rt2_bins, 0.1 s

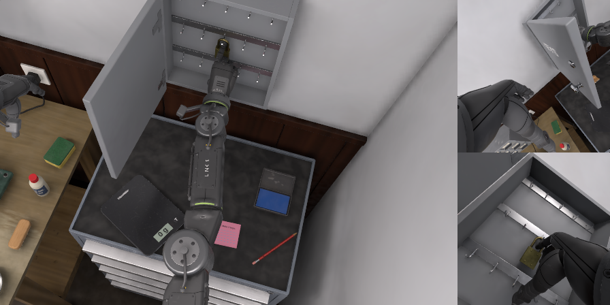R 865 -81 422, 81 15 -57, 58 -3 82, 60, tips 13 -11 103, 13 88 104, 5 36 63, -9 34 55, -18 33 50. L 525 220 575, 0 0 -100, -100 0 0, 81, tips 13 10 103, 18 -89 104, 3 -89 105, -11 -90 102, -24 -88 86. Camera 170 -210 1351, 45 4 -89, 26 -96 9

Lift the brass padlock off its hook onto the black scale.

0 128 128 127 128 128 128 65 128 128 128 128 128 128 128 128 128 128 128 128 128 128 128 128 128 128 128 128 128 0 128 128 128 128 128 128 128 128 128 128 128 128 128 128 128
